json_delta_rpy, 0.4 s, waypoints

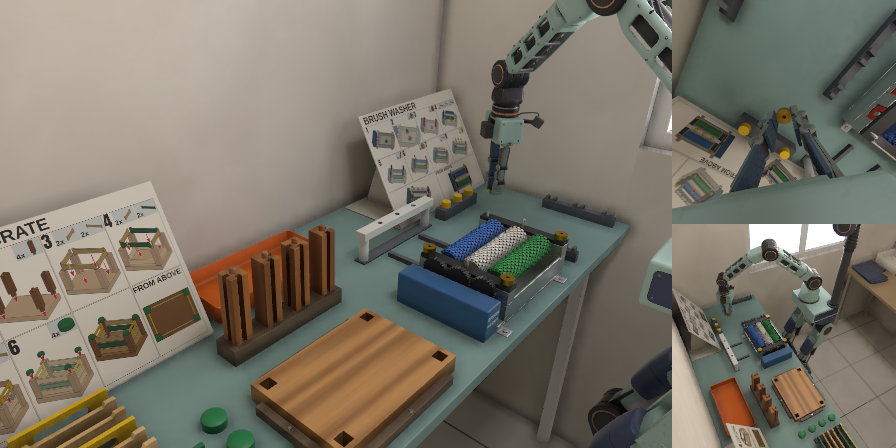R 549 -209 100, 1 -1 -100, -78 63 -1, 24. Base. Camera -48 1045 654, 60 -66 -45, -74 -68 0

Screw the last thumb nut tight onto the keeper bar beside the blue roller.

{"arm": {"position": {"x": -25.9, "y": 57.7, "z": 20.0}, "rotation": {"roll": 0.4, "pitch": 0.4, "yaw": 47.2}, "grip": 0.00}, "base": {"forward": 0.0, "left": -0.1, "turn_left": 0.0}}
